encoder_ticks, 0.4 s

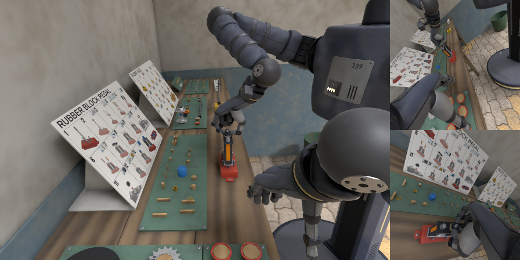R joints 115 19 -115 122 82 -95 147, 437 -100 121, 0 0 -100, 67 -74 0, 6, tips 17 32 106, 18 61 108, 6 45 63, -10 43 56, -22 42 51. L joints 53 48 -30 92 99 -102 -59, 496 265 140, 1 0 -100, 11 99 0, 96, tips 15 12 123, 21 -106 124, 4 -106 125, -13 -107 122, -28 -104 102. Torso joints 638. Base. Camera 708 494 447, -24 -87 -42, -95 30 -7
3355,2264,743,3439,2976,963,3718,6,17,32,106,18,61,108,6,45,63,-10,43,56,-22,42,51,2646,2595,1710,3099,3179,882,1376,96,15,12,123,21,-106,124,4,-106,125,-13,-107,122,-28,-104,102,638,0,0,2048

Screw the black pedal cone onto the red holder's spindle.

3383,2377,713,3549,2792,1121,3422,12,17,29,106,18,64,108,6,45,65,-10,42,57,-22,41,52,2647,2595,1710,3099,3179,882,1377,96,15,12,123,21,-106,124,4,-106,125,-13,-107,122,-28,-104,102,638,0,0,2048
